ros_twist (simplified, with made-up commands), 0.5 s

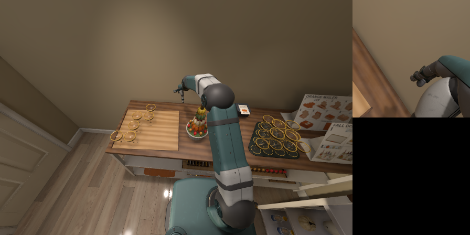R 737 213 249, 1 -2 -100, 95 31 0, 96, tips 15 -9 124, 21 103 125, 4 103 125. Base. Camera 16 181 858, 63 6 -77, 10 -100 0

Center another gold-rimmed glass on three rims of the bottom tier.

twist: {linear: {x: -0.089, y: 0.231, z: -0.003}, angular: {x: -0.06, y: -0.02, z: 0.43}}
gripper: {position: 0.096}
thumb: {thumb_x: 0.000, thumb_y: 0.000, thumb_z: 0.000}
index: {index_x: 0.000, index_y: 0.000, index_z: 0.000}
middle: {middle_x: 0.000, middle_y: 0.000, middle_z: 0.000}
cmd_vel: {linear: {x: 0.000, y: 0.000}, angular: {z: 0.000}}
